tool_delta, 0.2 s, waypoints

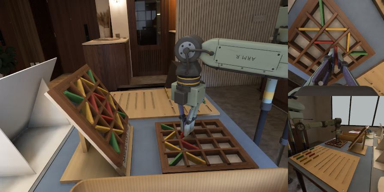R 118 308 466, 0 100 0, -72 0 69, 6. Base. Camera 354, -2 38 92, 100 5 0

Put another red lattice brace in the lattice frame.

R500500506500500500494 B500500500
